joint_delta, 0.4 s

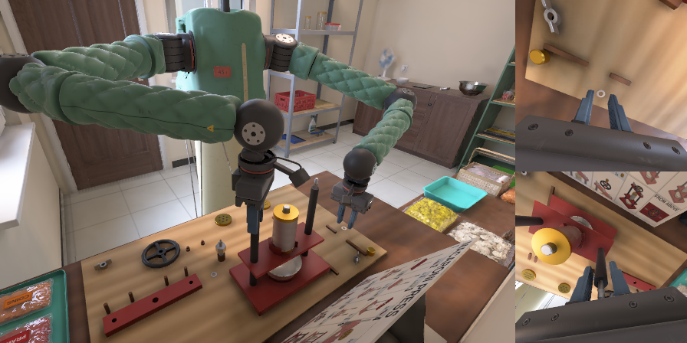R joints 88 39 -92 97 87 -87 5, 823 -150 219, 0 0 -100, 80 -60 0, 29. L joints 67 47 -85 107 71 -83 -5, 719 201 38, 0 0 -100, -91 -42 0, 26. Torso joints 730. Base. Camera 1212 -306 571, -81 33 -49, 36 93 3

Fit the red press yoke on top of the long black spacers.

R519501517503518473501500 B500500500
